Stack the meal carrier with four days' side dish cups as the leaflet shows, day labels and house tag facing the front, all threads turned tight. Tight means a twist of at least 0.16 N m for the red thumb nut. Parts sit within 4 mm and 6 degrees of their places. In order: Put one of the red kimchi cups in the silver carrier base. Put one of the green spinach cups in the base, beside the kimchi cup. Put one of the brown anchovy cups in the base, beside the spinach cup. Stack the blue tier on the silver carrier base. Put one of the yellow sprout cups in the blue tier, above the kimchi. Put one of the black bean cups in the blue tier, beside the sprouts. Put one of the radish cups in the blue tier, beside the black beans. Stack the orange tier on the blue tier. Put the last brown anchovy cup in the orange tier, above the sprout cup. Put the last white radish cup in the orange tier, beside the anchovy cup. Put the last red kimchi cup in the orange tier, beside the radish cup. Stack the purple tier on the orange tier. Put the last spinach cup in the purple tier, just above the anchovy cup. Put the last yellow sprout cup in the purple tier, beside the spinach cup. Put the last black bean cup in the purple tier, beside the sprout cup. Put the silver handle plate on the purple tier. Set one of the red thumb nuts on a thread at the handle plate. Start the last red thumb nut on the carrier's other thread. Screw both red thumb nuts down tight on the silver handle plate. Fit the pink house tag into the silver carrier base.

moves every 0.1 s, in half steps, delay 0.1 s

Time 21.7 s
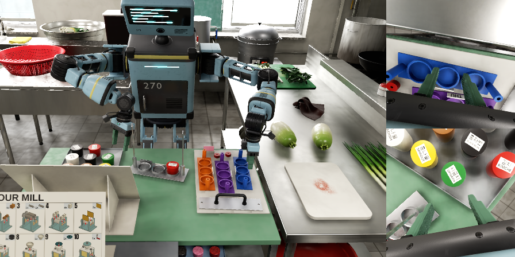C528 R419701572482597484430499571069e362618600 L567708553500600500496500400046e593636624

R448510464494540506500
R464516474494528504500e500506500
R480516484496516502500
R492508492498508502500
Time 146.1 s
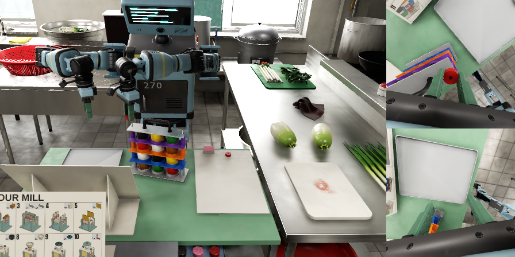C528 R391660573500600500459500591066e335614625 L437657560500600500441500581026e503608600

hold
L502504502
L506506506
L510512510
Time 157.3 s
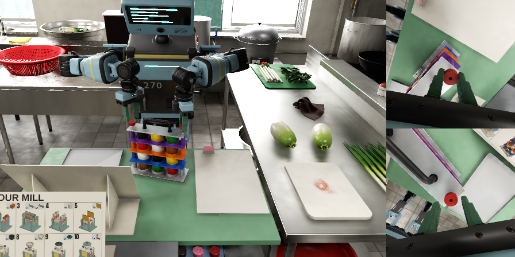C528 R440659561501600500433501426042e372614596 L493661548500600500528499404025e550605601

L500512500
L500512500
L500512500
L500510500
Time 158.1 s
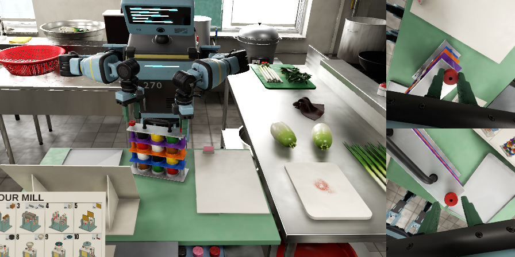C528 R440659561501600500433501426042e372614596 L493664548500600500528500404025e551607600

R500510500500488500500
R498518500500488500500
R498522500500490500500
R498522500500494500500
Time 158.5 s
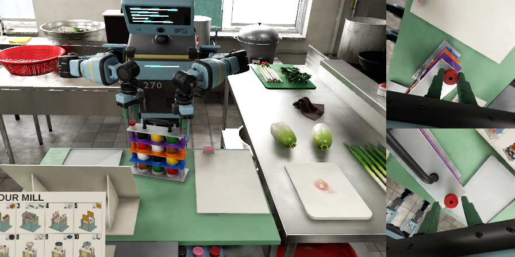C528 R439661561501600500438501421042e372615596 L493664548500600500528500404025e551607600

R500518500
hold
R500504498
hold
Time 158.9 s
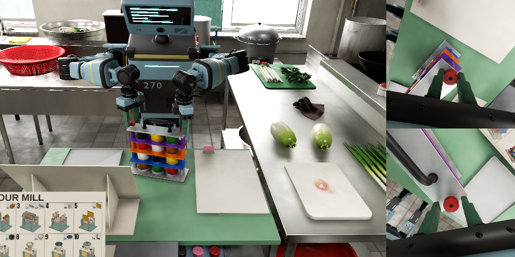C528 R439664561501600500440501420042e371617596 L493664548500600500528500404025e551607600

hold
R500500500500500500478
hold
hold
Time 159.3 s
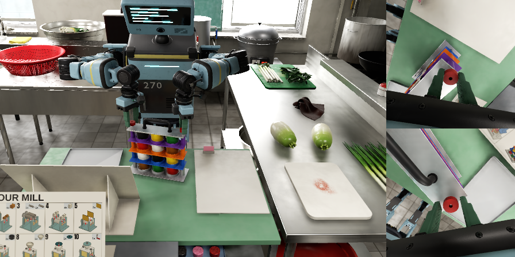C528 R439665561501600500440500420031e371617596 L493664548500600500528500404025e551607600

hold
R502500502502502500500 L500504500498504500504
R502500500502524500500e502490502 L500504500498524500500
R502500500500550500500 L500504500498550500500
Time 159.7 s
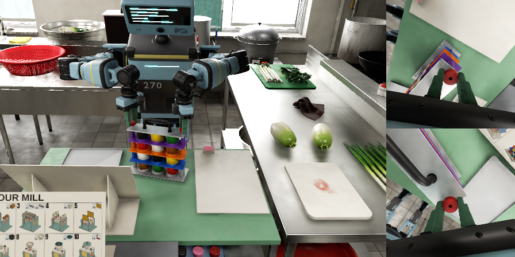C528 R439665561501600500437501422027e371617596 L493664548500600500525500403026e551607600

R502500500500582500500 L500504500498580500500
R500500500500606500500 L500504500498604500500e502510496
R500500500500616500500 L500504500498616500500
R500500500500618500500e498486504 L500504500498618500500
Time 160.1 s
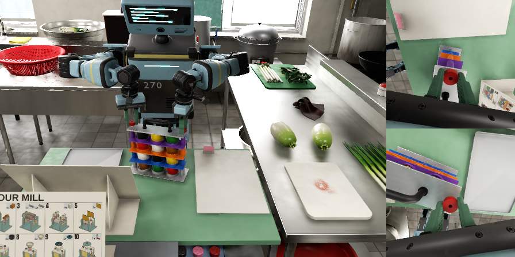C528 R439665561501600500403501476027e371615596 L493664548500600500463499407026e552609600

R498500500500618500500 L500504500498618500500
R498500500500618500500e500482504 L500504500498618500500e502512498
R498500500502618500500 L500504500498616500500
R496500500502618500500 L500504500498616500500
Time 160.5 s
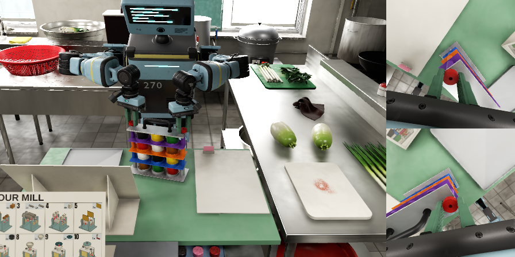C528 R440665561501600500420501560027e371612597 L493664548500600499405500469026e552612599

R496500500500620500500e500482504 L500504500500618500500e502510498
R496498500500618502500 L500504500500618500500
R494498500502618502500 L500504500498618500500
R494498502502618502500e502480506 L500504500498618500500e502510498
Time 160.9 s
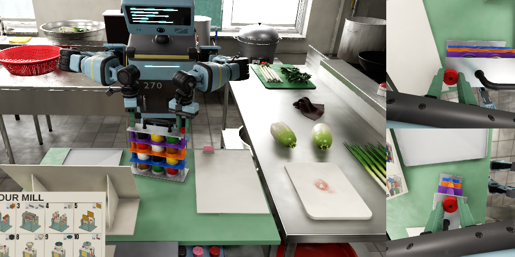C528 R440665561502600500495500600027e372609598 L493664548500600500415500553026e552614599

R494498502502620502500 L498504500498618500500
R494498502502618502500 L498504500498616500500
R494498504502618502500e504478506 L498504500498616500500e500506498
R494498504502618502500 L498504500498618500500
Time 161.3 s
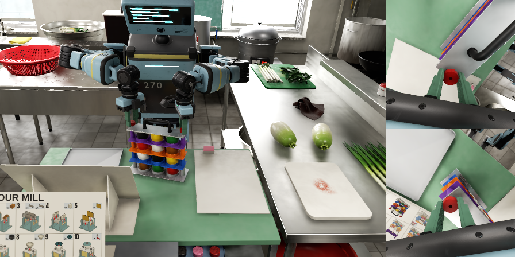C528 R440665561502600500574499567027e373605599 L493664548500600500485500599026e552616598

R494498504502618502500 L498504500498618500500
R496498504502618502500 L498504500498618500500e502510498
R496498504502618502500e508470510 L498504500498618500500
R496498504502620502500 L498504500498618502500
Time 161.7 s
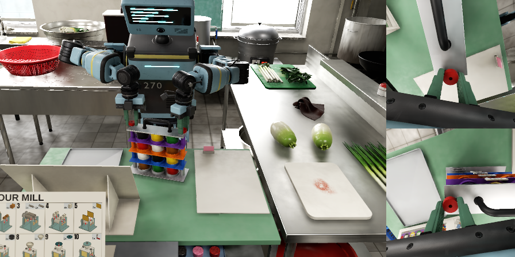C528 R440665561501600500599499485027e374601600 L493664548500600500566500575026e552618598

R496498504502618502500 L498504500498616502500
R496498504502616500500 L498504500498616502500e502506500
R496498504502618500500 L498504500498618502500
R496498504502614502500 L498504500498614502500
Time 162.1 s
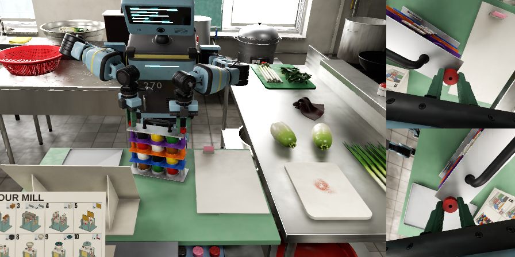C528 R440665561502600500551499414027e376595602 L493664548500600499600500497026e552619598

R498498502502594502500 L498504500500592500500e502506500
R498498502502568500500 L498504500500568500500
R498498502500536500500 L498504500500538502500
hold
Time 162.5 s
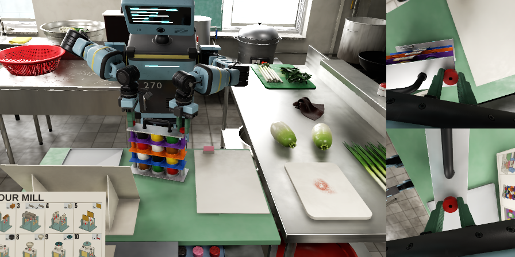C528 R440665561501600500491500400026e378591603 L493664548500600499580500440026e553620598

hold
L500500500500500500500
hold
hold
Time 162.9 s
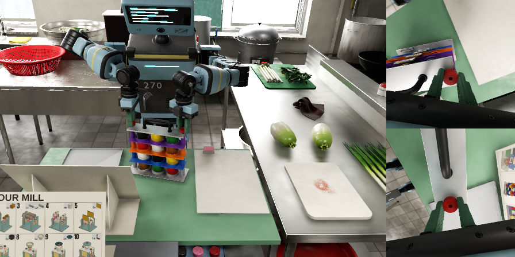C528 R440665561501600500489500401026e378591603 L493664548500600499579500438026e553620598

hold
R498498500502476500512 L498502500500474500512
R498498500502448500500 L498504500500446500500
R498500500500418500500 L498504500500418500500
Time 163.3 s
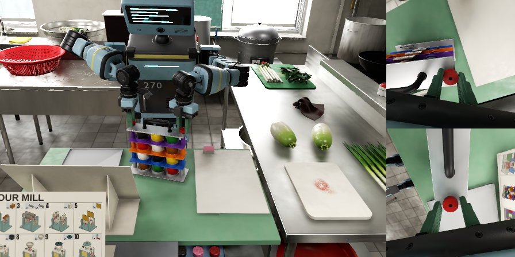C528 R439664561501600501501500400039e377591603 L493664548500600499586500449034e553620598

R500502500500396500500 L500502500500396500500e502494502
R502500500500388500500 L500500500500386500500
R500500500498386500500 L500498500500384500500e500490502
R500500502498384500500 L500500500500382502500
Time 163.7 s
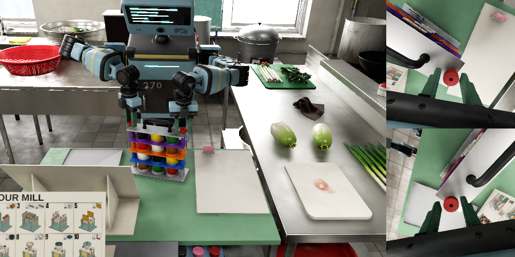C528 R439664561501600501570500428038e375597601 L493665548500600499597500524038e553620598

R500500502500384500500e494518494 L500500500500382502500
R500502500500384500500 L500502500502382500500
R502500498500386500500 L500500500502384500500e496488500
R500502500500386500500 L500500500502384500500
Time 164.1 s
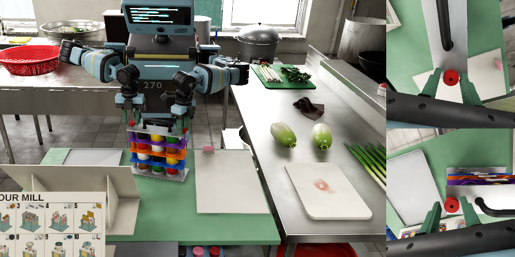C528 R439664561501600500600499507038e373601600 L493665548500600499543501590038e553619598

R500500500500386500500 L500498500500382500500
R500500500500384500500e496514496 L500500500500382500500e500490502
R502500500500384500500 L500500500500384500500
R502500500500384498500 L500498500500382500500
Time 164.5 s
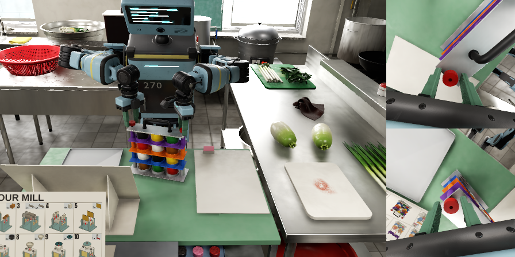C528 R439664561501600500559499580038e372605599 L493665548500600499458501591038e553617598

R500500500500386498500 L500500500502382500500e498490502
R498502500500386500500 L500500500502382502500
R500500500500384500500e500512496 L500500500500384502500
R502502500500384500500 L502502500500384500500
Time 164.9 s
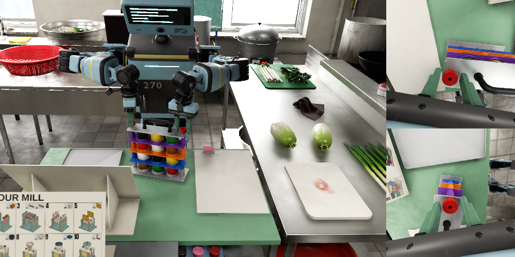C528 R439664561501600500478500597038e372610598 L493665548499600499403500526038e552615599

R502500500500386500500 L500500500502382500500e496486502
R500500500500386500500 L498498500502382500500
R498500502500386500500 L500498500500384500500
R500500500500384500500e498510498 L502502500500384500500e500488504
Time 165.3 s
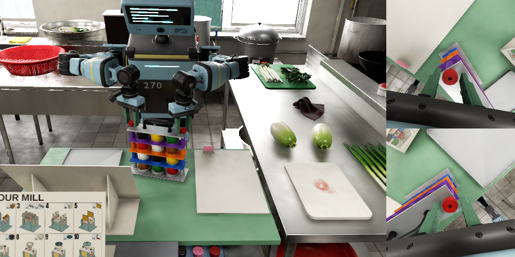C528 R439664561501600500411501547038e372612597 L493665548500600499418500442038e552612599

R502500500500384498500 L502500500500382500500
R502500500500384500500 L500498500500382500500
R498502500500390500500 L498500500500388502500e498488502
R500500500500410500500 L498500500500408502500
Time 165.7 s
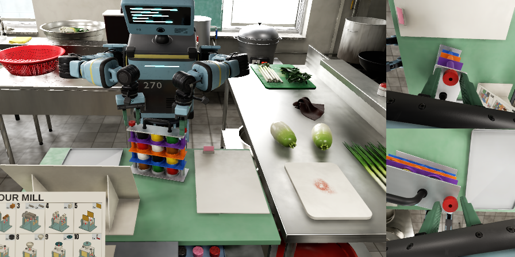C528 R439664561501600500407501463038e371615596 L493665548500600499492499400038e552610600

R500500500500438500484 L500500500500436500485
R502500500500488500500e500494502 L500500500500488500500
R500500500500538500500 L500500500500540500500
R500500502500580500500 L500500500500580500500e500506498
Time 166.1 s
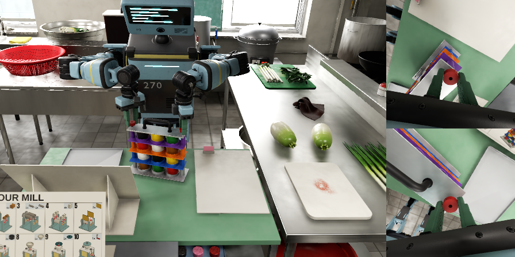C528 R439664561501600500421501438027e371616596 L493665548500600499521499402026e552609600

R500500500500606500500 L500502500500606500500
R500500500500616500500 L500502500500616500500
R498500500500620500500e500484504 L500502500500618500500e502510498
R498500500502618500500 L500502500498618500500
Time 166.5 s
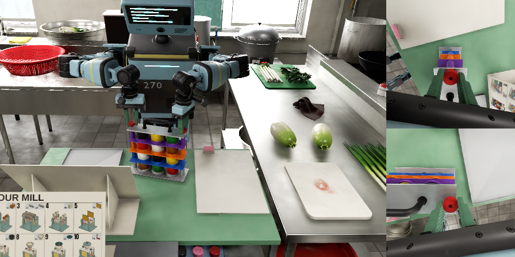C528 R440665561501600500401501511027e371615596 L493665548499600500446499416026e552611599

R498500500502618502500 L500502498498620500500
R498500500500620502500 L500502498500618500500e502512498
R496500500500620502500e500478506 L500502498498618500500
R496500500502618500500 L500502498498618500500
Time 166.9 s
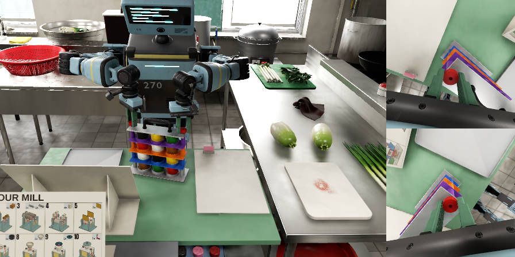C528 R440665561501600500446501584027e372612597 L493665548500600500401499488026e552613599

R496500502502618500500 L500500498498618500500
R496500502502620502500 L498500498500618500500e498506498
R496498502502618502500 L498500498498618500500
R494498502502618502500e504478506 L498500498498618500500
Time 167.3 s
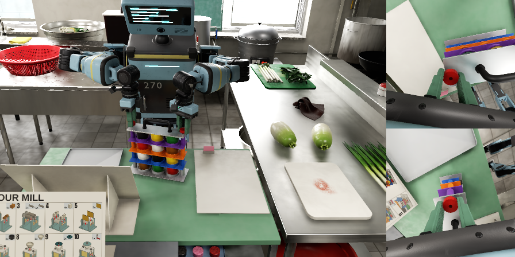C528 R440665561501600500532500595027e372608598 L494665548500600500428500570026e553615599

R496498502502618502500 L498500500498618500500
R496498504502618502500 L498500500498618500500
R496498504502618500500e504478508 L498500500498618500500e500506498
R496498504502618500500 L498500500498620500500
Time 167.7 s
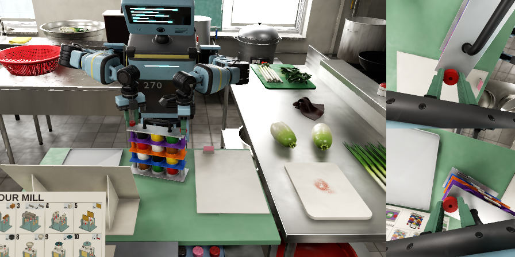C528 R440665561501600500593499536027e373604599 L494665548500600500508500600026e553618598

R496498504502618502500 L496500500498618500500
R496498504502618502500 L496500500498618500500e500504498
R496498504502620502500e508472510 L498500502500620500500
R496498504500620502500 L498500502500618500500
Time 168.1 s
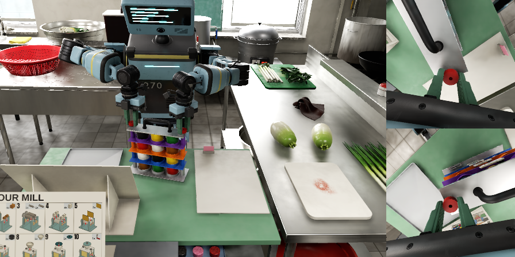C528 R440665561501600500587499450027e374600600 L494665548500600499583500556026e553619598

R496498502500618502500 L498500502500618500500
R496498502502618500500 L498500502500618500500e500506500
R496498502502614500500 L498500502500614500500
R496498502502594502500 L498500502500594500500
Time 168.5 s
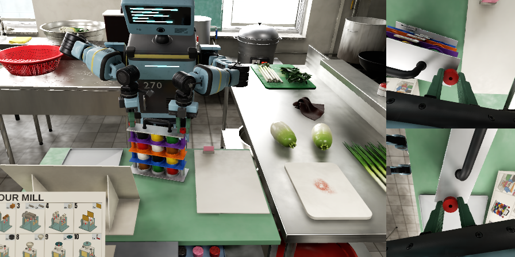C528 R440665561502600500517500401027e376594602 L493665548500600499596500472026e552620598

R496498502500568502500 L498500502500568500500
R496498500500536502500e506484508 L498500502500536500500
R496498500500512500500 L498500502500512500500e500492500
hold
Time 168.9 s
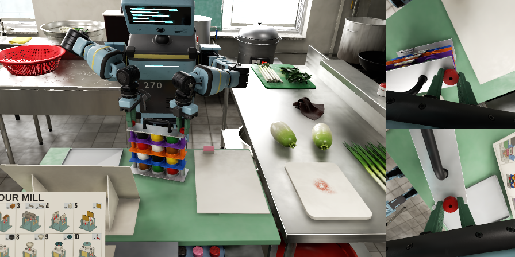C528 R440665561501600500475500403027e378591603 L493665548500600499576500435026e552622597

hold
R498500500500500500500
hold
hold
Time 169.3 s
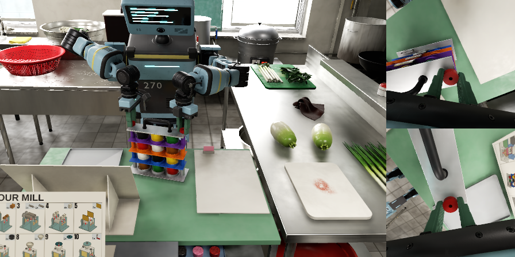C528 R440665561502600500474501403027e378590604 L493665548500600499576500435026e552620598

hold
R498498500500474500511 L498500502500476500512
R496498500500446502500 L498500502500446500500
R498498502500416500500 L500500500500416500500
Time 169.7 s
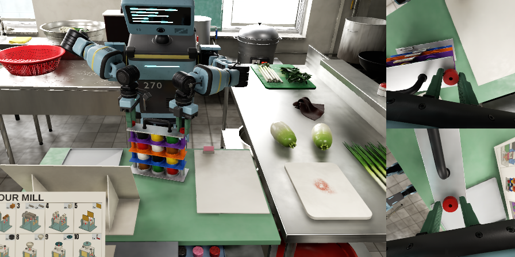C528 R439665561501600500487500401038e378591603 L493665548500600499583500444036e552620598

R502500502500394500500 L502500500500394500500e502494502
R502502500500384500500 L502500500500382500500
R500500500500382500500 L500500500500380500500e500490502
R500500500500382500500 L500500500500382500500
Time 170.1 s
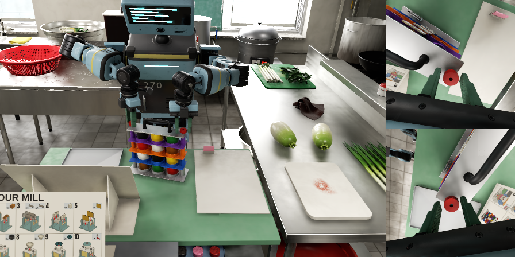C528 R439664561501600500561500421038e375596601 L493665548500600499598500520038e553620598

R502500500500382500500 L500498500500382500500
R502500500500382500500e494520494 L500500500500382500500e500492500
R500500500500382498500 L500500500500382502500
R500500500500382500500 L500500500500382502500
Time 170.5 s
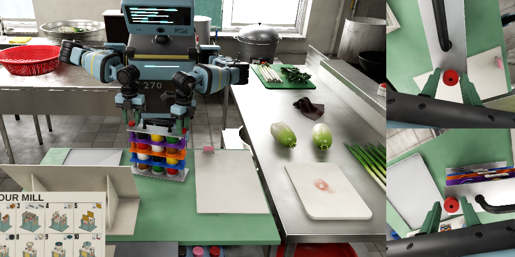C528 R439665561501600500600499497038e374601600 L493665548500600499546501589038e553618598

R500500500500382500500e496516496 L500498500502382500500e498490502
R502500500500382500500 L500500500502382500500
R500500500500382498500 L500500500500382500500e498488502
R500502500500382498500 L500502500500382500500
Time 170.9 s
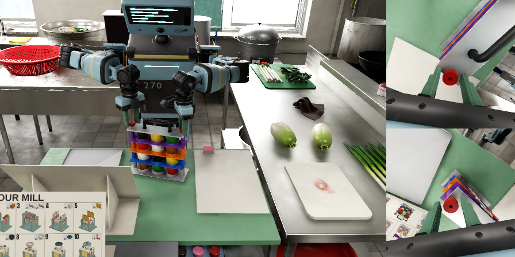C528 R439664561501600500566499575038e373605599 L493665548500600499461501592038e553617598

R500500500500382500500 L500498498500382500500
R500500500500382500500 L500500500502382502500e500488502
R502500500500382500500e500512496 L500500500502382502500
R500500500500382500500 L500500500500382500500
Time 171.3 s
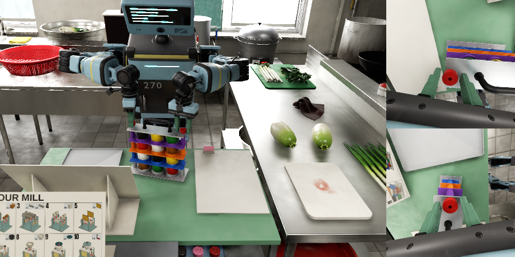C528 R439664561501600501483500599038e372610597 L493665548500600499404500528038e552615599

R500500500500382498500 L500500500500382500500
R500500500500382498500e496512498 L500500500500382500500e498488502
R500500500500382500500 L500498500500382500500
R500500500498382500500 L500498500500382500500
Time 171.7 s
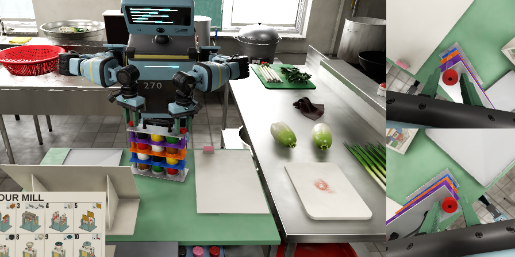C528 R439664561501600500413501549038e371613597 L493665548500600499418499443038e552612599

R500502500500382500500 L500500500500382502500e498484504
R500500500500382500500 L500500500500382502500
R502498500500386500500 L500498500502386500500
R500502502500406500500e500506498 L500502500502406500500
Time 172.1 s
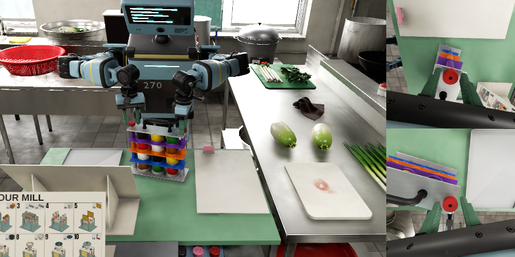C528 R439664561501600500407501464038e371615596 L493665548500600499492499400038e552609600

R500500500500436500485 L500500498500436500484
R500500500500488500500 L500500500500488500500e498492502
R500498500500538500500 L500500500500538500500
R500498500500580500500 L500500500498580500500
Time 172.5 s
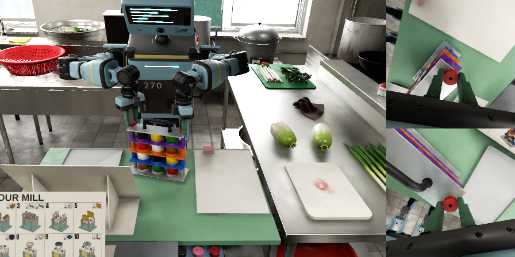C528 R439665561501600500421501439027e371617596 L493665548500600500521500402026e551608600

R500498500500606500500 L500500500498606500500
R500498500500618500500e500484504 L500500500500618500500e504512498
R500498500500620500500 L500500500500618500500
R498498500500618500500 L500500500500618500500
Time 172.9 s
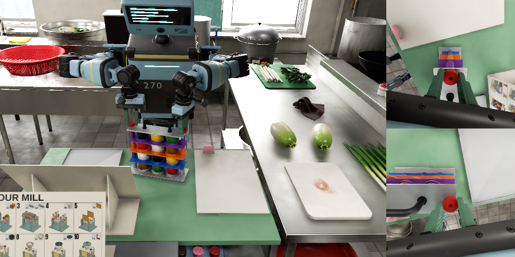C528 R440665561501600500401501512027e371615596 L493665548500600499446499416026e552611599

R498498500500618500500e500484504 L500500500500618500500e502510498
R496498500502618500500 L500500498500618500500
R496498500502618502500 L500500498498618500500
R496498500502620502500e502482504 L500500498498618500500e502508500
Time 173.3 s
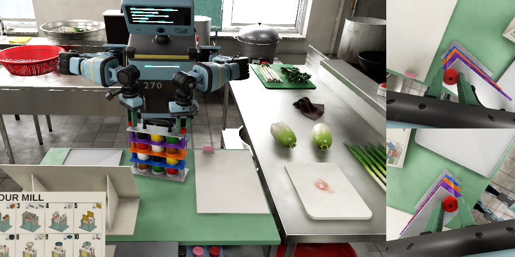C528 R440665561502600500446501584027e371612597 L493665548500600500401500488026e552613599

R494498500500620502500 L500500498498620500500
R494498502500618502500 L498500498500618500500
R494498502502618502500e502480506 L498500498500618500500e500506498
R494498502502618502500 L498500500498618500500
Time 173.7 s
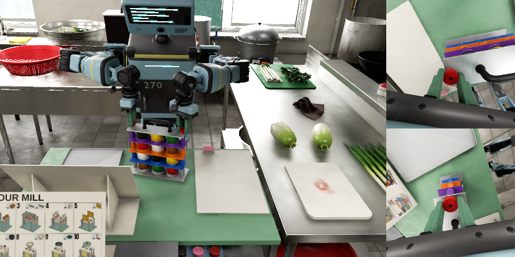C528 R440665561502600500531500595027e372609598 L494665548500600500428500570026e553616598

R494498504502620502500 L498500500498618500500
R494498504502620502500e504476508 L498500500498620500500e502506500
R494498504502618502500 L498500500498618500500
R494498504502618502500 L498500500498618500500
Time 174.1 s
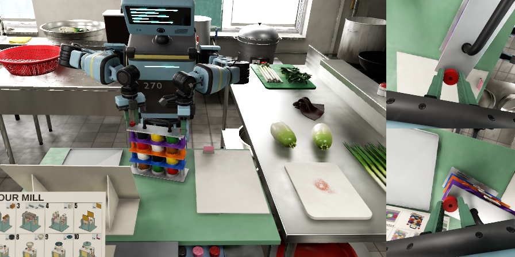C528 R440665561502600500593498535027e373604599 L494665548500600500509500600026e553617598

R496498504502618502500 L498500500498620500500e502506500
R496498504502618502500 L498500500498618500500
R496498504502618502500e510472508 L498500500498618500500
R496498504502620500500 L498500502498620502500
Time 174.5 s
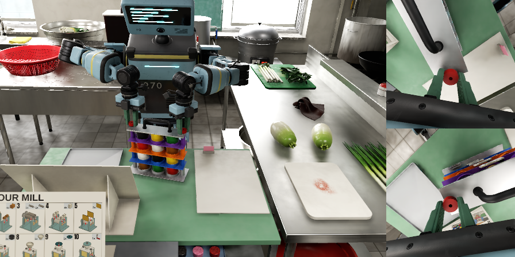C528 R440665561501600500587499450027e374600600 L494665548500600499583500556026e553619598

R496498504502618500500 L498500502500618502500e500502500
R496498504502618502500 L498500502500618500500
R498498502502614502500 L498498502500614500500
R498498502502594502500 L498498502500594500500
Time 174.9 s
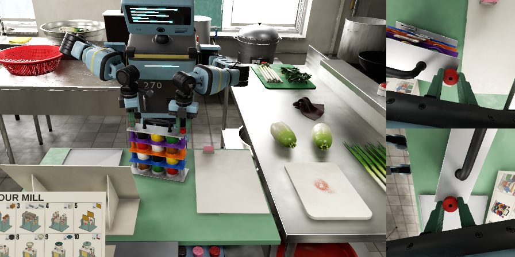C528 R440665561501600500517500401027e376595602 L493665548500600499596500472026e553620598

R498496502500568500500 L498498502500568500500e500496500
R498496500500538500500 L498498502500538500500
hold
hold
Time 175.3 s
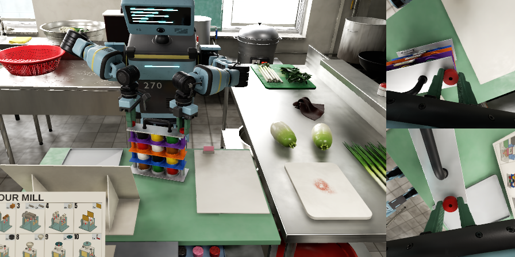C528 R440665561501600500475501403027e377592603 L493665548500600499576500435026e553620598

hold
R498496500500474500511 L498498502500474500512
R498498500500446500500e496506498 L498498502500446500500
R498500502500416500500 L498498502500416500500
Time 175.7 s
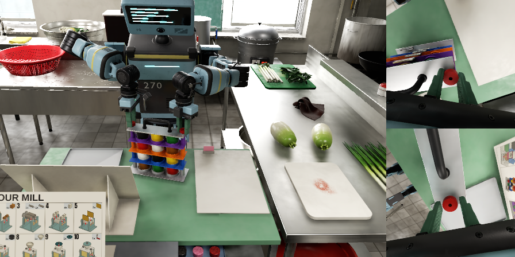C528 R439664561501600500487500401038e377592603 L493665548500600499583500445026e553620598

R500502502500394500500 L498498502500392500500
R500502502500384500500 L500500500500382500500e502494502
R500500500500382500500 L502502498500380500500
R500500500500382500500 L502500498500380500500
